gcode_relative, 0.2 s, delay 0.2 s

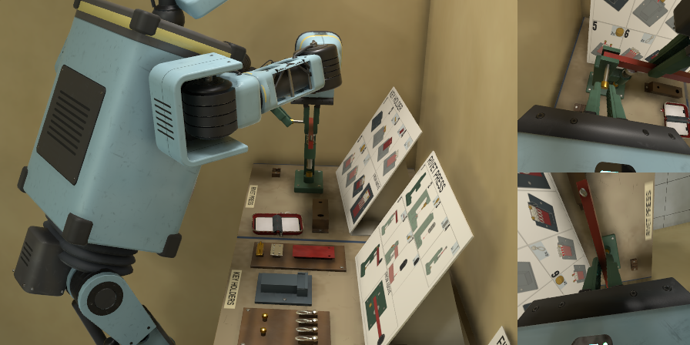R 550 93 184, 0 0 -100, -80 60 0, 12. L 553 205 177, 56 -42 -72, -60 -80 0, 12. Base. Camera -609 -1431 781, 51 78 -35, 84 -54 1

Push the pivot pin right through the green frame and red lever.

T1 G91 G1 X0.0 Y0.0 Z0.0 A0.0 B0.0 C0.0 S0.0
T2 G91 G1 X3.0 Y-3.4 Z-0.1 A0.0 B0.0 C0.0 S0.0
